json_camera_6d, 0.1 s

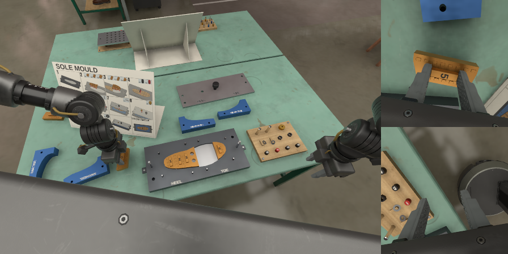R 418 136 584, 0 52 85, -6 85 -52, 48. L -280 121 697, 0 52 85, -10 -85 52, 39. Base. Head 9 59. Camera 1516, 0 -52 -85
{"right": {"position": [0.418, 0.136, 0.584], "rotation": [0.998, 0.046, -0.032, -0.056, 0.850, -0.524], "gripper": 0.048}, "left": {"position": [-0.280, 0.121, 0.697], "rotation": [-0.995, 0.082, -0.051, -0.096, -0.851, 0.517], "gripper": 0.039}, "base": [0.000, 0.000, 0.000], "head": [0.155, 1.021]}

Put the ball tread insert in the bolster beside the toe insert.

{"right": {"position": [0.418, 0.136, 0.584], "rotation": [0.998, 0.047, -0.031, -0.056, 0.850, -0.524], "gripper": 0.048}, "left": {"position": [-0.253, 0.092, 0.689], "rotation": [-0.994, 0.093, -0.058, -0.109, -0.849, 0.517], "gripper": 0.000}, "base": [0.000, 0.000, 0.000], "head": [0.154, 1.021]}
